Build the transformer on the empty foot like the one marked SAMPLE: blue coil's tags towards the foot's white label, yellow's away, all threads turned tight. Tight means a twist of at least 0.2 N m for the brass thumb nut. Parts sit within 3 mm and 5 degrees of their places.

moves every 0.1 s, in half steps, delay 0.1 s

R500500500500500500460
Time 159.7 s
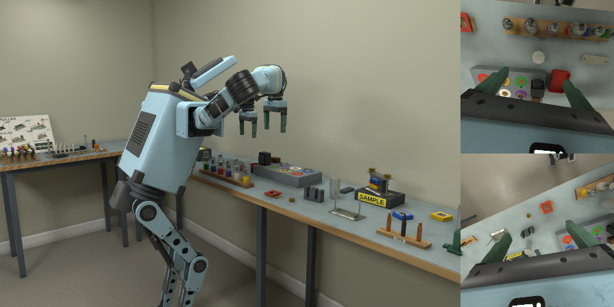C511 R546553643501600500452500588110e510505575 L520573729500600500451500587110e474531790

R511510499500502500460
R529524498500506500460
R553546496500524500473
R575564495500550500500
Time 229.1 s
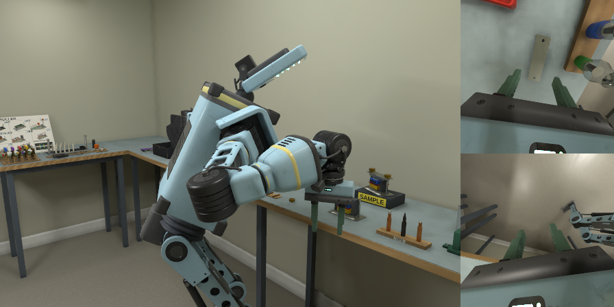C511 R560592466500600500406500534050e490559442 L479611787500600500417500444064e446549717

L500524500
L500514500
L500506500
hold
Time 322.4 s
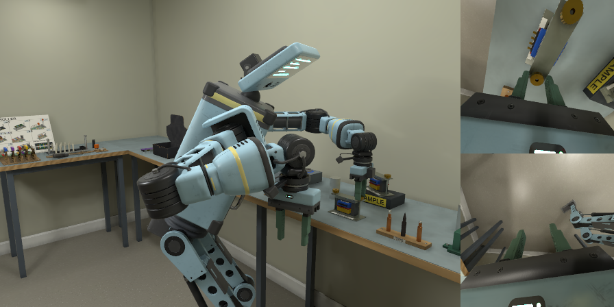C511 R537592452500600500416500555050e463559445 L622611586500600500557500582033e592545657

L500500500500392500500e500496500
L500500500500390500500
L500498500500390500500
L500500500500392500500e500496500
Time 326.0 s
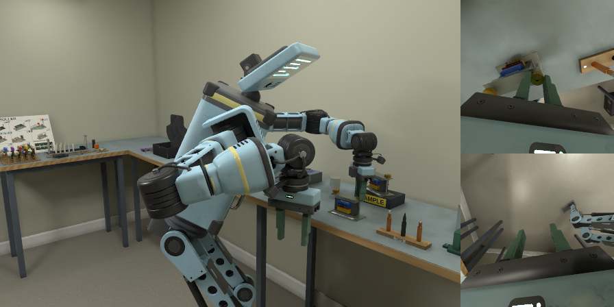C511 R537592452500600500416500555050e463559445 L622611586500600500518500402025e592546657

hold
L500500500500528500500
L500500500500556500500
L500500500500566500500
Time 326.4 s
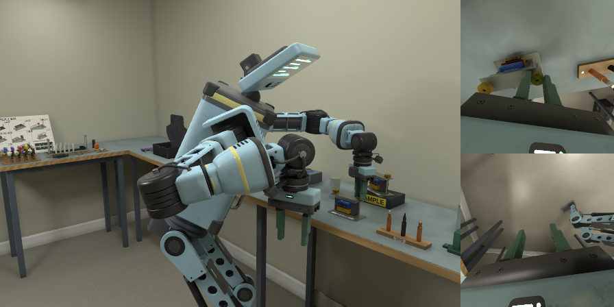C511 R537592452500600500416500555050e463559445 L622611586500600500517500402025e592546657

L500500500500562500500e501494497
L500500500500546500500
L500500500500532500500
L500500500500526500500
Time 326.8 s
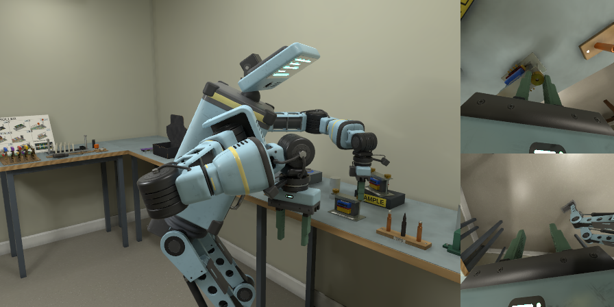C511 R537592452500600500416500555050e463559445 L622611586500600500474500404024e592546657

L500500500500524500500
L500500500500522500500
L500500500500522500500
L501500502500524500500
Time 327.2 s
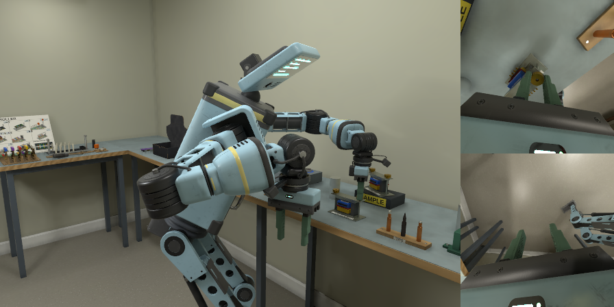C511 R537592452500600500416500555050e463559445 L622611586500600500459500409024e592546657

L501500502500524500500
L503500501500524500500
L503500501500524500500
L503500501499524498500
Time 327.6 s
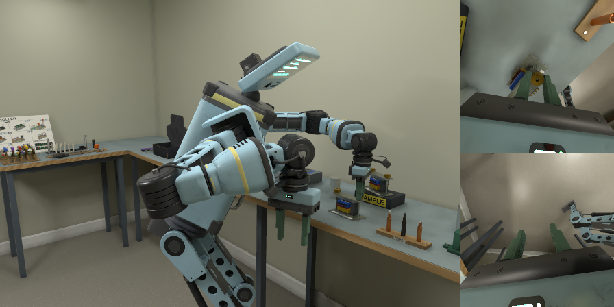C511 R537592452500600500416500555050e463559445 L621611586499600500444500417024e592547656

L503500501499526498500
L503500501499540498500e500494500
L503500501500550500500
L502500499500536500500
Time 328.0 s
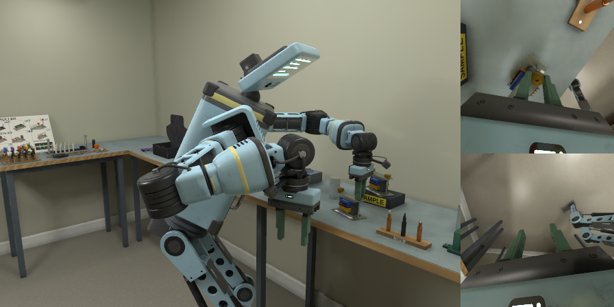C511 R537592452500600500416500555050e463559445 L621611586500600500426500433024e592546657

L502500499
hold
hold
L502500499499502498522
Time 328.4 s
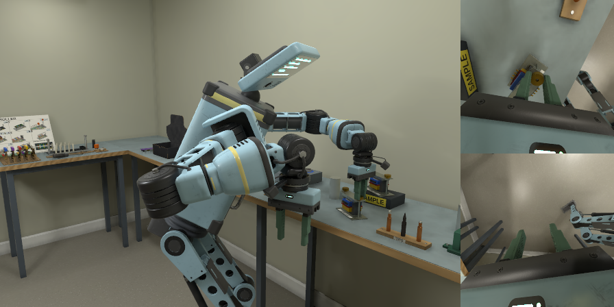C511 R537592452500600500416500555050e463559445 L622611586500600500419500441024e592546657

hold
hold
hold
L498496501500484500500
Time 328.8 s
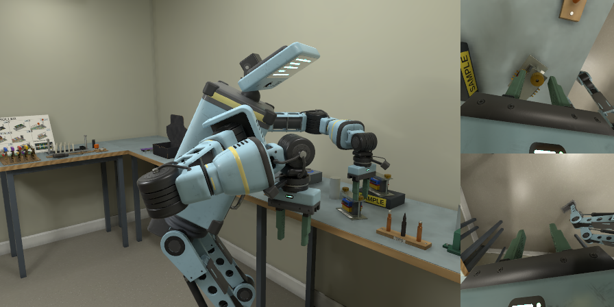C511 R537592452500600500416500555050e463559445 L622611586500600500419500442046e592546657

L500486500501454502500
L500478500500426500500e502486499
L499474498500406500500e499480503
L497474504500396500500e498480505
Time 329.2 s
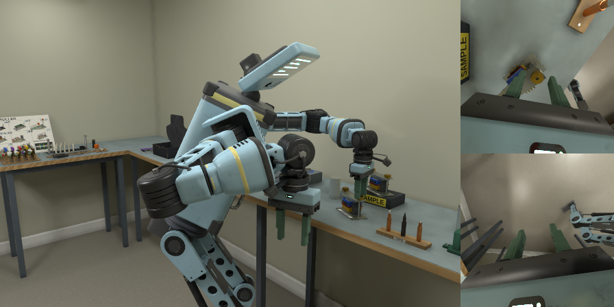C511 R537592452500600500416500555050e463559445 L622608586500600500441500420046e592545657

L495472507500394500500
L489482513501394502500
L486488517500394500500
L482496521500392500500e494490526
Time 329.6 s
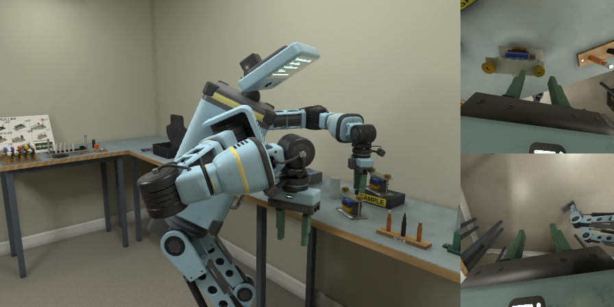C511 R537592452500600500416500555050e463559445 L620603588500600500525500403046e592542660

L481498524500392500500e494488526
L482498521500394500500e495492524
L482502521501394502500e493494525
L482500521501394502500
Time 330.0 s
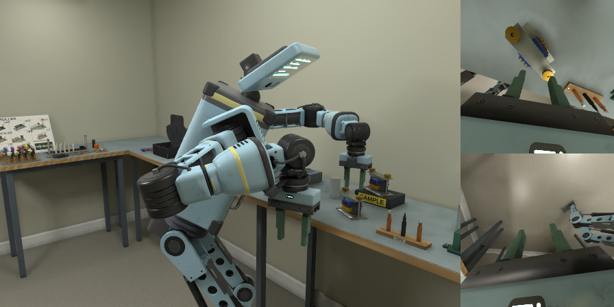C511 R537592452500600500416500555050e463559445 L616602592500600500587500450046e590540666

L483500523500392500500
L480502522500392500500
L482500521500394500500e492492523
L482500521501394502500e493490520
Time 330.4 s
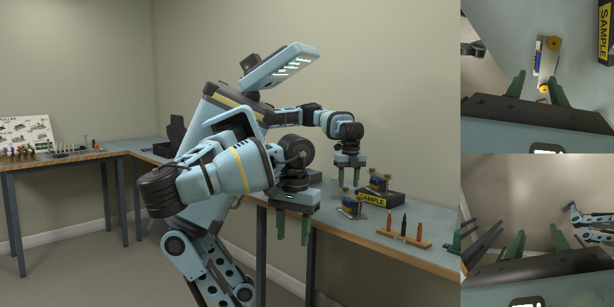C511 R537592452500600500416500555050e463559445 L613602597500600499598500518046e589540670

L482498521501392502500e490490524
L482500521500392500500e490494524
L483500523500394500500e489492525
L482502521501400502500
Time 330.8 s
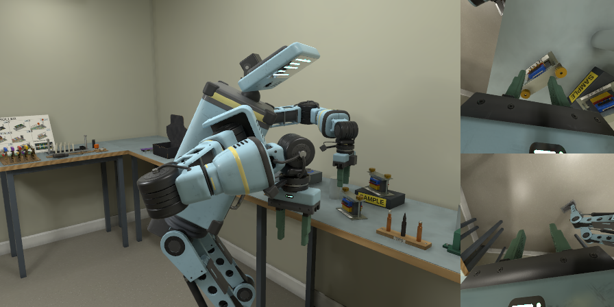C511 R537592452500600500416500555050e463559445 L609602601501600500555500583046e587537675

L486498517500412500500
L487504514500434500500
L491502512500460500500
L493502508500480500500
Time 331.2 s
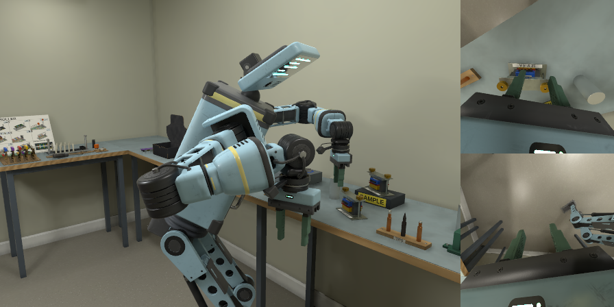C511 R537592452500600500416500555050e463559445 L606603606500600500494500600046e585537680

L497502506
L497502504
L498502501
hold
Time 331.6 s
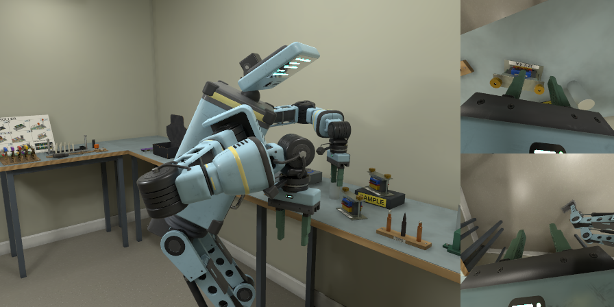C511 R537592452500600500416500555050e463559445 L605603607500600500485500599046e584538681

L500502500
hold
hold
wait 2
L513500507
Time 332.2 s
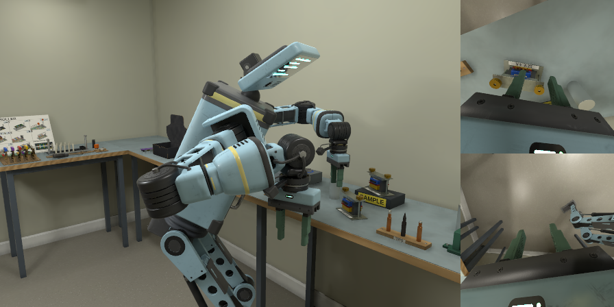C511 R537592452500600500416500555050e463559445 L605603607500600500485500599046e584538681

L527502515
L537502521
L541504520
L539514520e499500503
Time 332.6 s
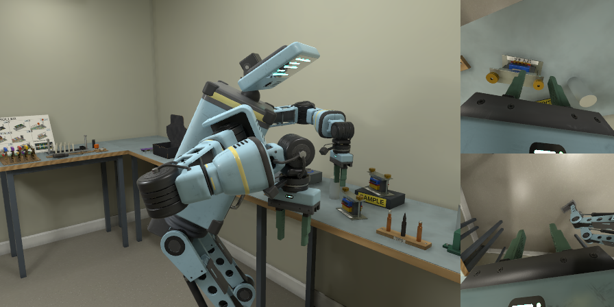C511 R537592452500600500416500555050e463559445 L611604610500600500486500599046e584539682

L530526517e502508499
L517532509e502514499
L506530503
L500520500
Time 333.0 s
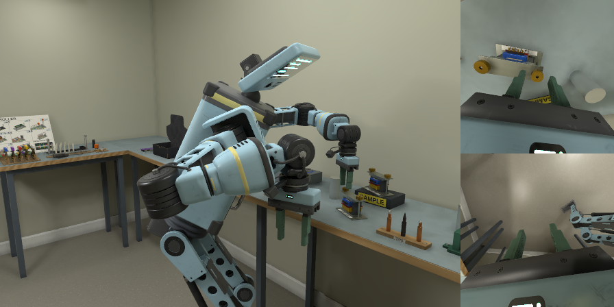C511 R537592452500600500416500555050e463559445 L616608613500600500485500599046e584540682

hold
hold
hold
L500500500500500500460
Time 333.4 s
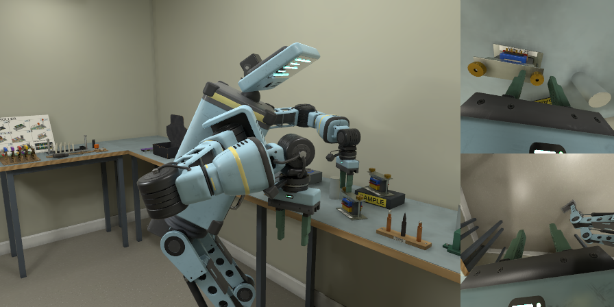C511 R537592452500600500416500555050e463559445 L616611613500600500485500599046e584542682

L500500500500500500460
L500500500500500500462
hold
hold
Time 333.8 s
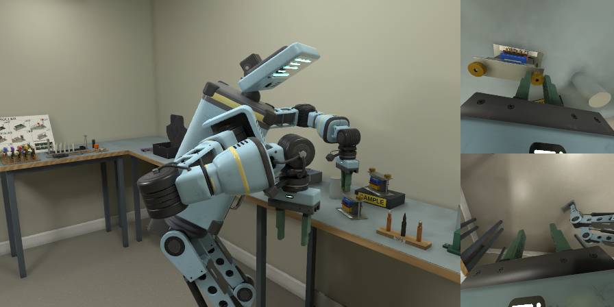C511 R537592452500600500416500555050e463559445 L616611613500600500485500599024e584542682

hold
L497500499500498500500
L489500497500488500500
L478500494500476500500
L469500490500470500500
L467500486500468500500
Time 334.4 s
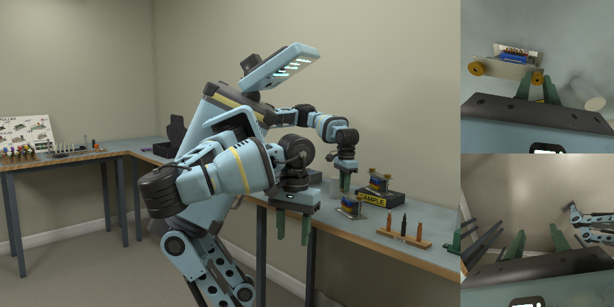C511 R537592453500600500416500555050e463559445 L613611612501600500474500596024e584542683

L468500484500466500500
L470500483500466500500
L471500482499468503500
L477500483499472503500e504494491
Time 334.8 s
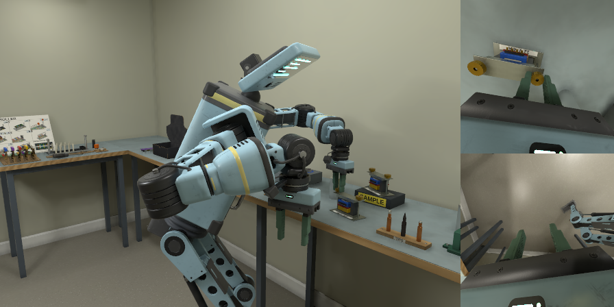C511 R537592452500600500416500555050e463559445 L607611609501600500450500587024e584542682

L486500487500482500500
L494500494500494500500
hold
hold
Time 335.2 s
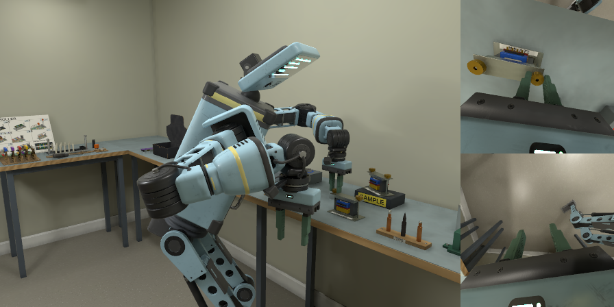C511 R537592452500600500416500555050e463559445 L604611608501600500441500581024e585541681

L500500500498524501500
L500500500498548501500
L499500498500574500500
L499500498500594500500e500498500
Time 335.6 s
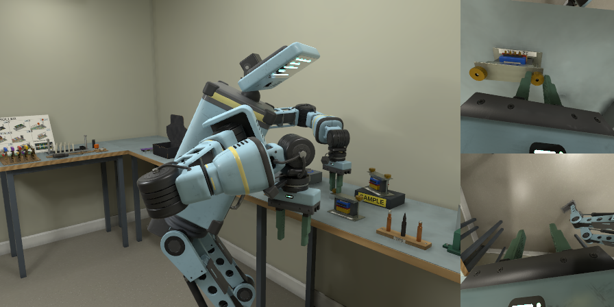C511 R537592452500600500416500555050e463559445 L604611608500600500462500593024e585542681

L499500498500604500500
L499500498500606500500
L499500498500604500500e500498500
L499500498500604500500
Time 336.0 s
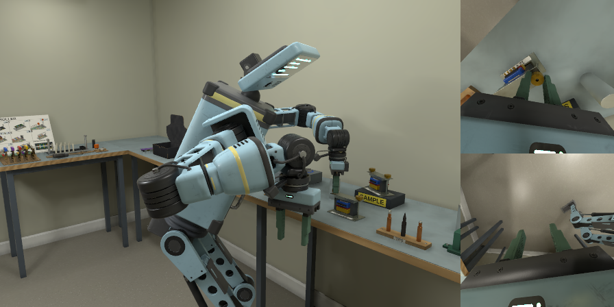C511 R537592452500600500416500555050e463559445 L604611608501600500537500593024e585541681

L499500498500604500500
L499500498500606500500e502496499
L499500498500606500500
L499500498500604500500
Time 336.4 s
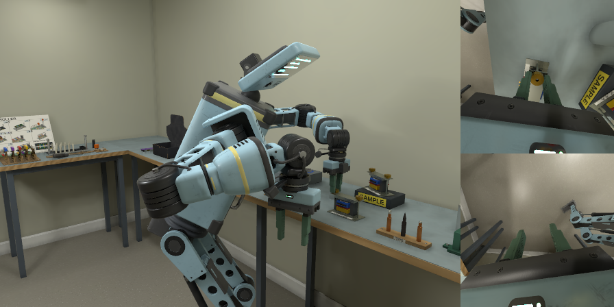C511 R537592452500600500416500555050e463559445 L604611608500600500592500540024e585541681

L499500498500604500500e501498497
L499500498500600500500
L499500498500578500500
L499500498500552500500
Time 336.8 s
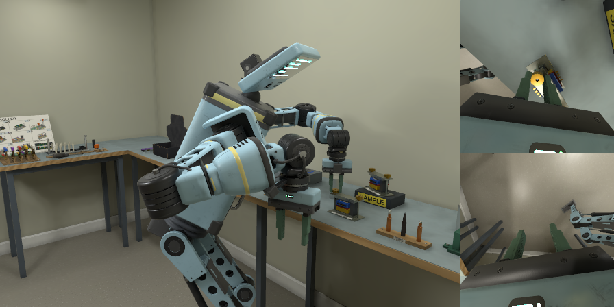C511 R537592452500600500416500555050e463559445 L604611608500600500595500468024e585541681

L499500498500538500500
L499500498500536500500
L499500498500536500500e501494497
L499500498500534500500
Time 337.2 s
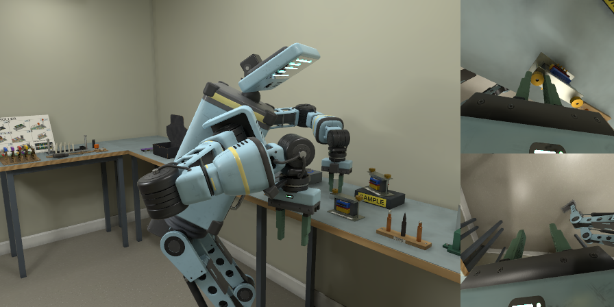C511 R537592452500600500416500555050e463559445 L604611608500600500581500442024e585541681

L499500498500534500500
L499500498498536501500
L499500498498536501500
L500500500500498500500
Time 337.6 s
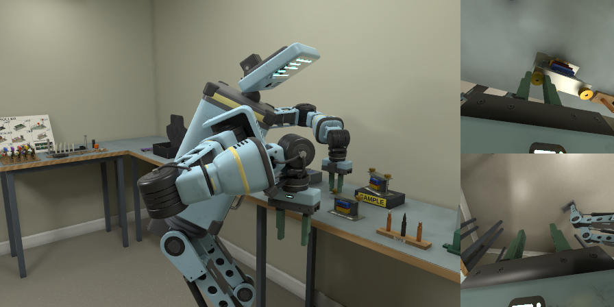C511 R537592452500600500416500555050e463559445 L604611608500600500566500425024e585541681

hold
hold
hold
hold
L500502500500508500500
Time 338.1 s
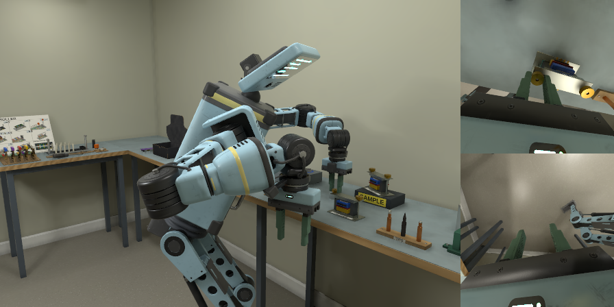C511 R537592452500600500416500555050e463559445 L604611608500600500566500425024e585541681

L500504500500518500500
L500504500500532500500
L500506500500542500500
L500506500500550500500e501496497
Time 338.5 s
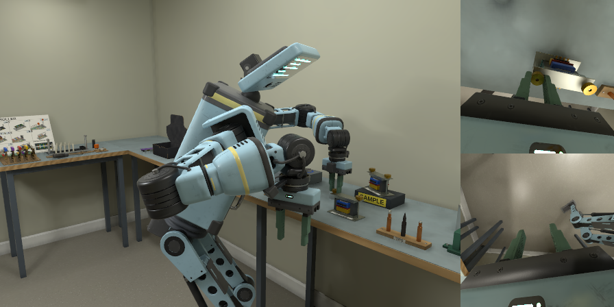C511 R537592452500600500416500555050e463559445 L604611608500600500557500418024e585542681

L500506500500552500500
L500506500500542500500
L500506500500528500500
L500506500500522500500
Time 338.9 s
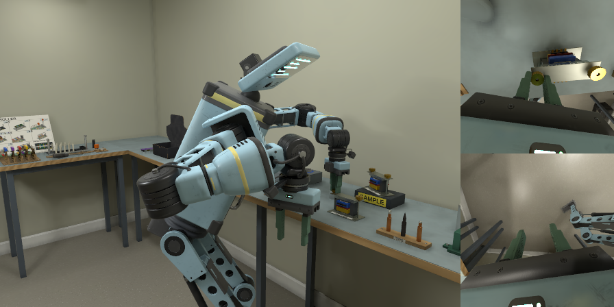C511 R537592452500600500416500555050e463559445 L604611608500600500529500404024e585541681

L500506500500520500500
L497506499500520500500
L497506499500520500500
L497506499501518502500
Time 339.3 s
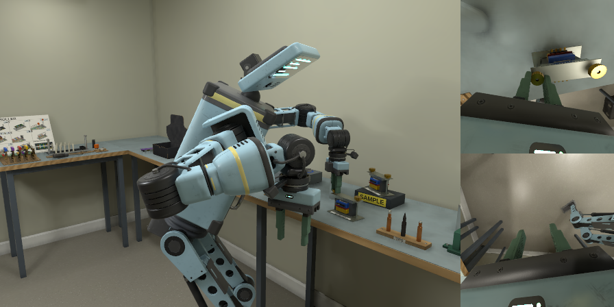C511 R537592452500600500416500555050e463559445 L605611608501600500516500401024e585541681

L496506500501514502500
L496506500501514502500
L496506500501516502500
L496506500501514502500
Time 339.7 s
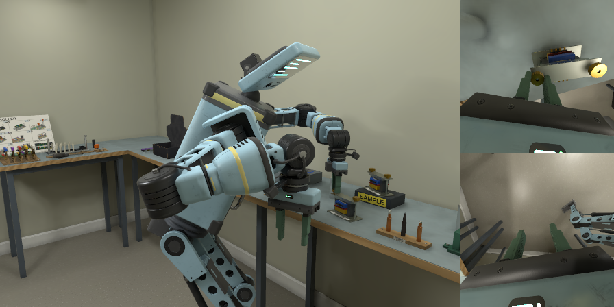C511 R537592452500600500416500555050e463559445 L605611607501600500506500400024e585541681

L496506500500514500500
hold
L498506501499506503500
hold
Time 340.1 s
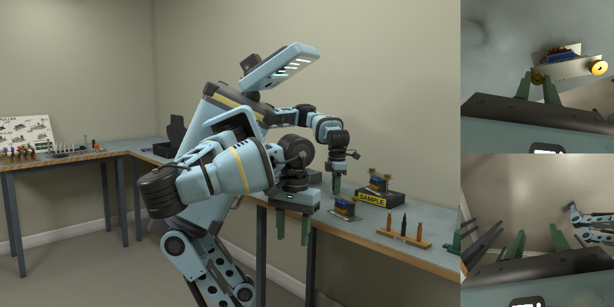C511 R537592452500600500416500555050e463559445 L605611607501600500500500400024e585541681

hold
L500500500500500500500
hold
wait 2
L500500500500500500523
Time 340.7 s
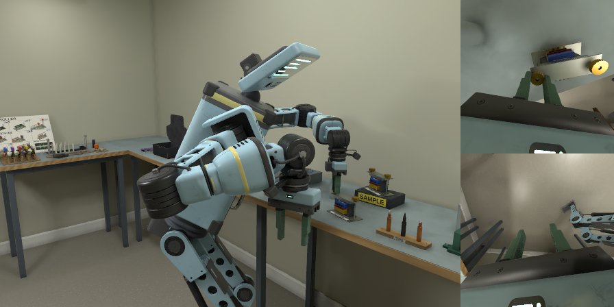C511 R537592452500600500416500555050e463559445 L605611607501600500499500400024e585542681

hold
hold
hold
hold
L500486500500502500500
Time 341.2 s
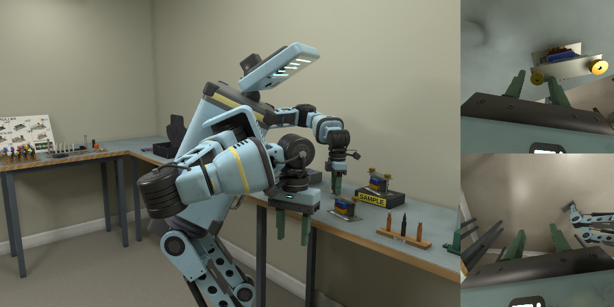C511 R537592452500600500416500555050e463559445 L605611607501600500499500400047e585542681

L498468501
L498436501
L497406502
L488396523e480448525
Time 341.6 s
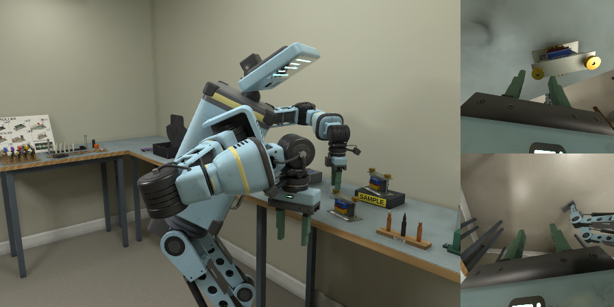C511 R537592452500600500416500555050e463559445 L604604608501600500498500400047e584538682

L473406550e464454550
L459432578e449472572
L449458597e431492589
L446482604499502503500e419504593
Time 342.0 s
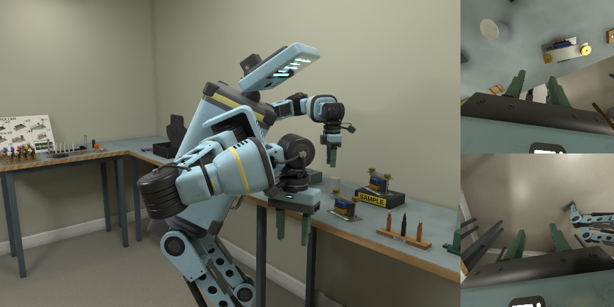C511 R537592452500600500416500555050e463559445 L599584618501600500498500400047e577529692

L448494600
L457500579
L470502556
L484500529
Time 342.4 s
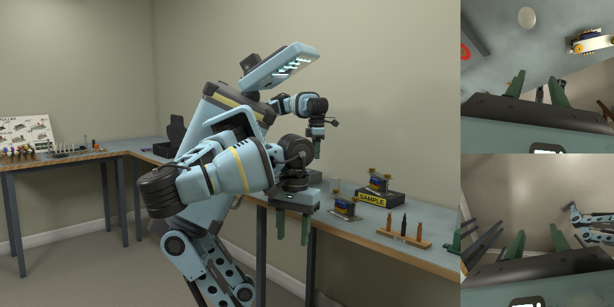C511 R537592453500600500416500555050e463559445 L588581638501600499498499400047e560531710

hold
hold
hold
hold
